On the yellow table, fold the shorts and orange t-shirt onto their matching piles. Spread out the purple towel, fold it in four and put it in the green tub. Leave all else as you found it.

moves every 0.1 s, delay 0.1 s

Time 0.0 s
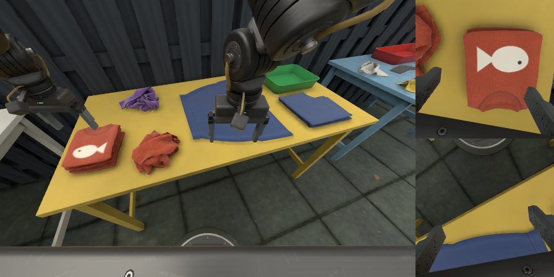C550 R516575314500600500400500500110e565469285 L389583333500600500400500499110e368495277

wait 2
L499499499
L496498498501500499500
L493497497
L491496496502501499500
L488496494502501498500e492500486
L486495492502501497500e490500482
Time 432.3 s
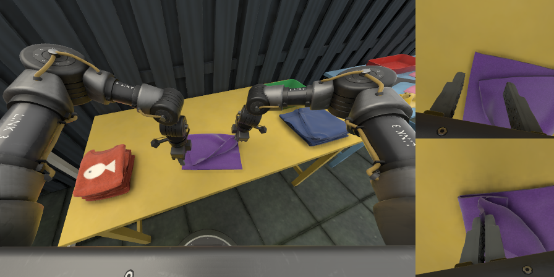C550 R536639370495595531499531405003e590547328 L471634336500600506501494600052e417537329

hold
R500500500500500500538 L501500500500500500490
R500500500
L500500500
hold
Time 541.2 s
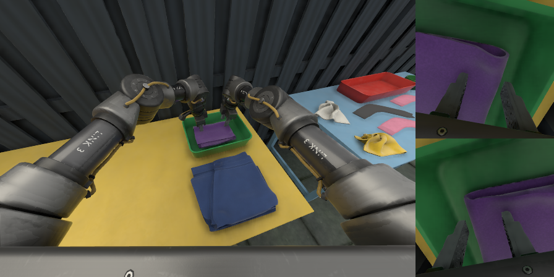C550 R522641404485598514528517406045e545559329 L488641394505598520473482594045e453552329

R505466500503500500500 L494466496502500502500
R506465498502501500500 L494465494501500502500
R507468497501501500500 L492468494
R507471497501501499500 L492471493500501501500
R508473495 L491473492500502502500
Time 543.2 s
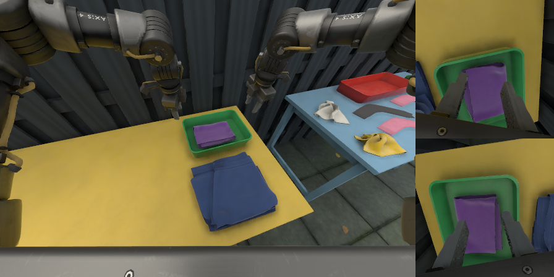C550 R547594376495598521542521412045e592510318 L466594365498597522510478597045e417509320

R513494480499497498500 L490495483499507502500
R509496486499498499500 L493497488499505501500
R505498493 L496498494499503501500
R502500497500499499500
hold
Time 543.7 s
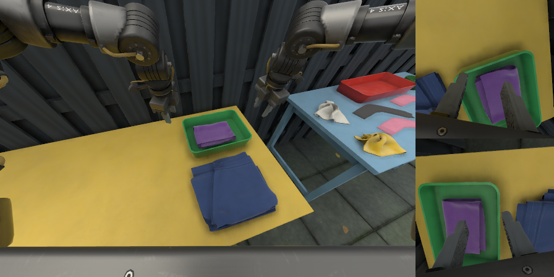C550 R553591366497598521546520414045e600507313 L461591357498598521521480596045e410506317

L500500500
hold
hold
hold
hold
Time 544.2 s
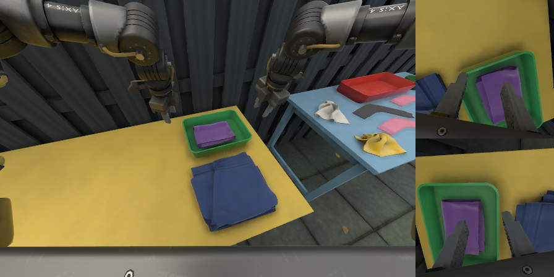C550 R553591366498598521547519414045e600507313 L461591357497598520522481596045e411506317

hold
hold
hold
hold
hold
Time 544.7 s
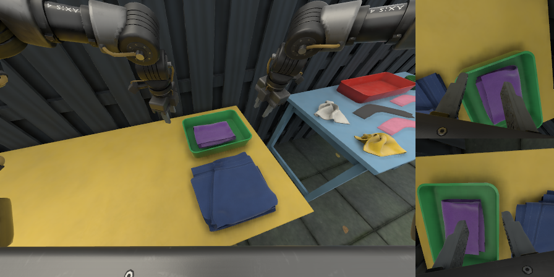C550 R553591366497598521547519414045e600507313 L461591357497598520522481596045e411506317

done
